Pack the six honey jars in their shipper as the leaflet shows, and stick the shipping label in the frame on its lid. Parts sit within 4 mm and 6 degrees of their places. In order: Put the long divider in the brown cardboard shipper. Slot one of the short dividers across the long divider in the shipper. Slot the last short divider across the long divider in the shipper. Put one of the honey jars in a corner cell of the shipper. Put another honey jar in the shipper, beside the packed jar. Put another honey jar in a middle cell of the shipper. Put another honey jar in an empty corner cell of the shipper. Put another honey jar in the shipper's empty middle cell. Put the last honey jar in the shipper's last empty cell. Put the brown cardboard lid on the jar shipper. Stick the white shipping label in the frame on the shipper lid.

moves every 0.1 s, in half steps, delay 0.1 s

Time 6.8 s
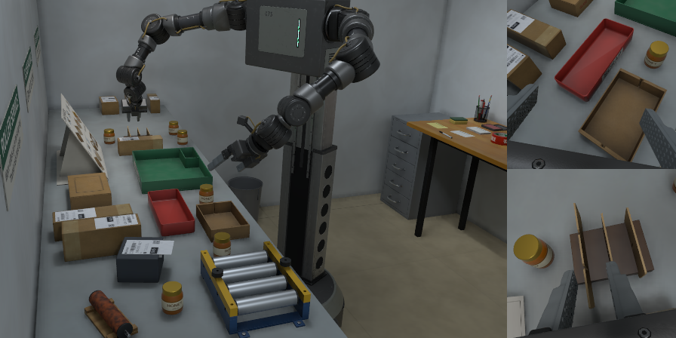C521 R364660818479578560594499533032e398555808 L485635603435566538567526569110e576550609

R506498514499502502500 L502492513
hold
hold
hold
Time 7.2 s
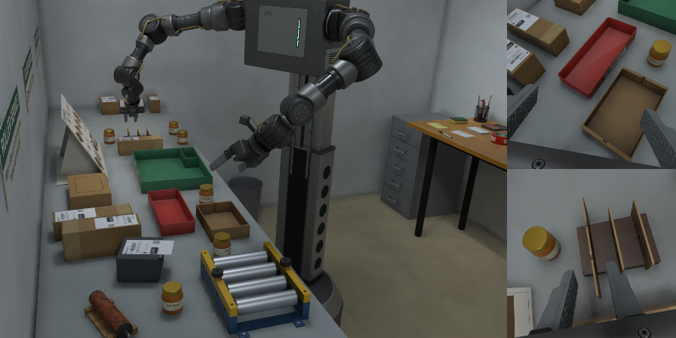C521 R364660817479578559594500533032e396555803 L485633604435566537567527570110e577550608

hold
hold
hold
hold
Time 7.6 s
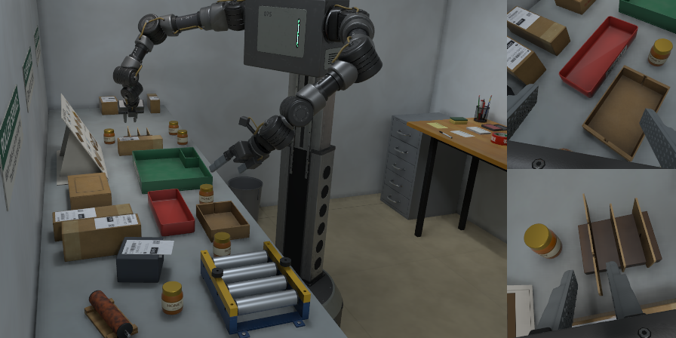C521 R363660816479578559594500533032e396555803 L485634602435566537566527570110e577550608

R501500503
hold
R498506504500500500490
R494520515
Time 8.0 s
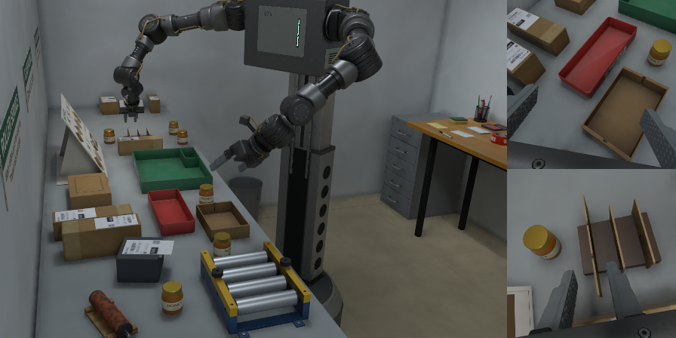C521 R363660816479578559594500533032e396555803 L485634603435566537566527570110e577550608

R491536531500502500500
R485552546500504500500
R483560550500504500500
R485556542
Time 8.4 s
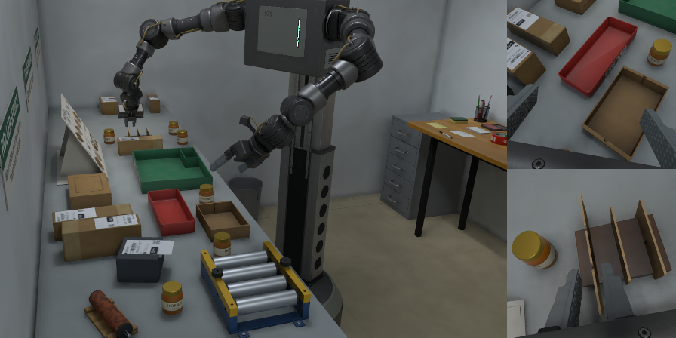C521 R360670825480578560595500531022e397562801 L486634603435566537566527570110e577550608

R488546532
R491542527
R493538526
R494534524
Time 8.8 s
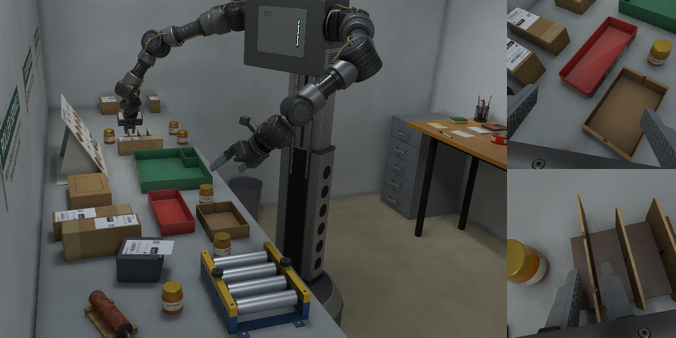C521 R358679830480578560595500531022e399569799 L485634602435566537566527570110e577550608

R495528518
R497516510
hold
hold
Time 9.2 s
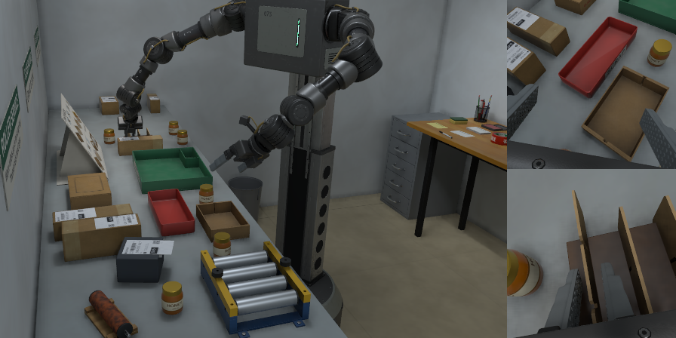C521 R357683834480578560595500531022e402576797 L485634603435566537566527570110e577550608

R500498500500500500478
hold
hold
hold
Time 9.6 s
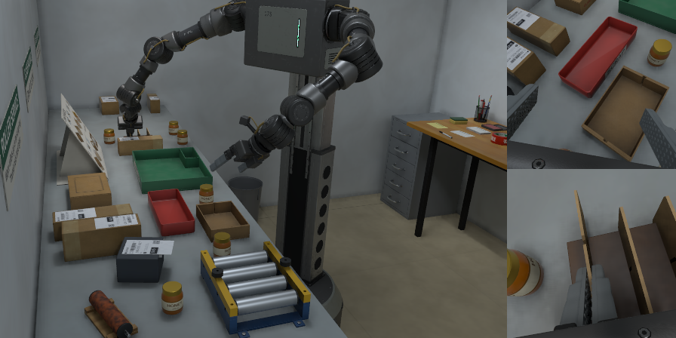C521 R357683833480578560595500531002e402576797 L486634602435566537566527570110e577550608

hold
hold
hold
hold
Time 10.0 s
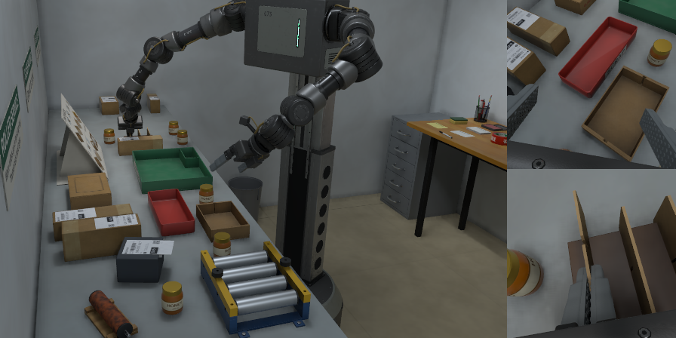C521 R357683834480578560595500531002e402576797 L486634602435566537566527570110e577550608

hold
hold
hold
hold
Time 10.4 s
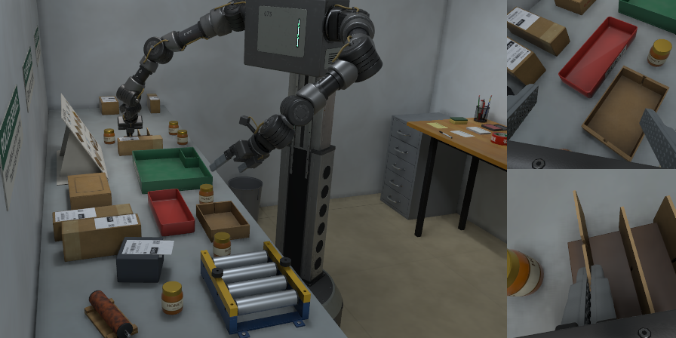C521 R357683834480578560595500531002e402576797 L486634602435566537566527570110e577550608

R500482500
R500462500
R500442500
R502426501
R499408497
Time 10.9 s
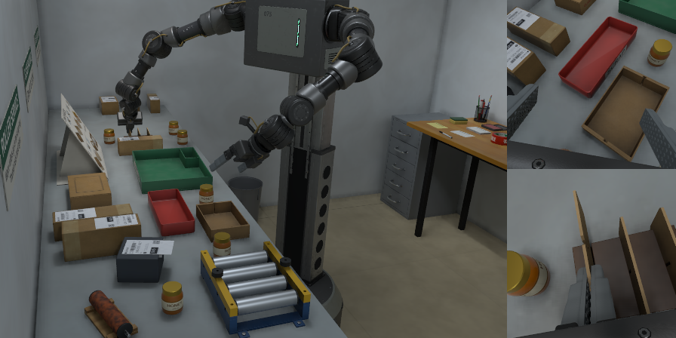C521 R357674833480578560595500531002e399564804 L485634603435566537566527570110e577550608

R499400488500496500500
R496416460500486500500
R493440431501476498500
R492466408503468499500
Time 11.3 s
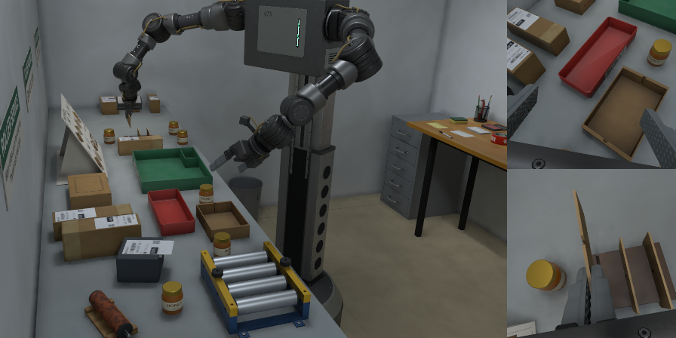C521 R357658830478578558594501535002e398553812 L486634603435566537566527570110e577550608

R494482395502462501500
R497488393500460500500
R503488395500460500500
R509490401500462500500
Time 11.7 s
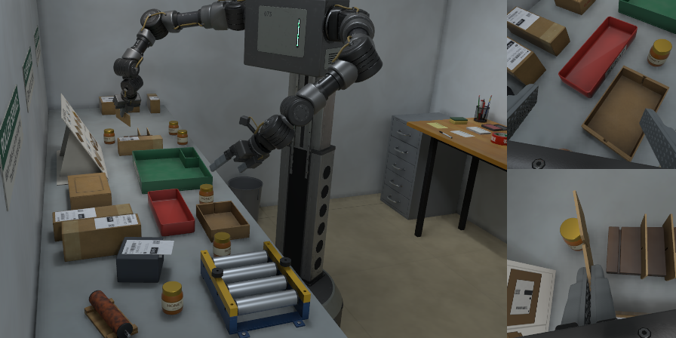C521 R356652810464578551581500558002e396550809 L485634602435566537566527570110e577550608

R513492401500462500500
R519492402500462500500
R526492403500462500500
R532492404500462500500e491498461
